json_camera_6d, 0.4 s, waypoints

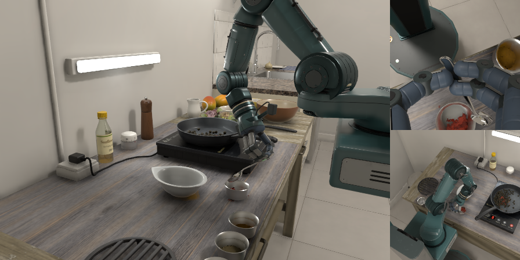R 177 74 756, 34 89 -29, -73 5 -69, 0, tips 0 -9 109, 10 6 109, -10 1 107. Camera 426, 1 -95 -30
{"arm": {"position": [0.177, 0.074, 0.756], "rotation": [0.599, -0.447, -0.665, -0.725, 0.049, -0.686], "gripper": 0.000, "thumb": [0.000, -0.009, 0.109], "index": [0.010, 0.006, 0.109], "middle": [-0.010, 0.001, 0.107]}}

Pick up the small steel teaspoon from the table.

{"arm": {"position": [0.169, 0.077, 0.748], "rotation": [0.629, -0.410, -0.661, -0.704, 0.061, -0.708], "gripper": 0.000, "thumb": [0.000, -0.006, 0.107], "index": [0.010, 0.004, 0.109], "middle": [-0.010, 0.001, 0.107]}}
